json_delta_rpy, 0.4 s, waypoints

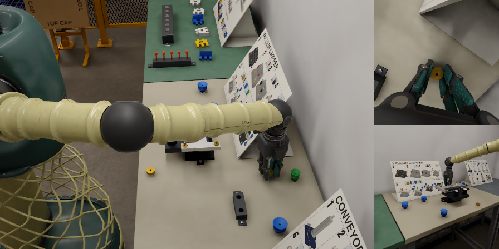R 895 -155 27, 0 0 -100, 92 38 0, 25. Camera 728 -1095 1017, -7 76 -65, 100 7 -3

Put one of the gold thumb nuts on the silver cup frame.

{"arm": {"position": {"x": -27.3, "y": 8.9, "z": 43.5}, "rotation": {"roll": -0.1, "pitch": 0.1, "yaw": 25.6}, "grip": 0.00}}
